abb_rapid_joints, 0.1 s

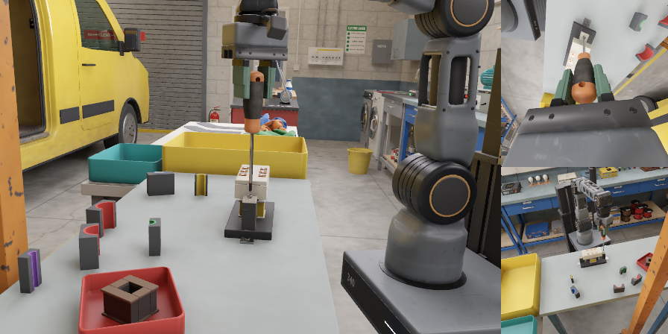R joints 1 -5 95 0 91 -109, 403 -8 257, 0 0 -100, 95 31 0, 31. Torso joints 375. Base. Camera 535 723 298, -17 -96 -22, -98 17 4
MoveAbsJ [1.2,-5.4,94.6,-0.2,90.8,-109.0], vmax, fine, tool0;
g_MoveTo 31.4;
Set_torso [374.8];
Set_base [0.0,0.0,0.0];

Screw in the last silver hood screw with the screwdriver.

MoveAbsJ [1.1,-5.4,95.6,-0.2,89.8,-108.8], vmax, fine, tool0;
g_MoveTo 0.0;
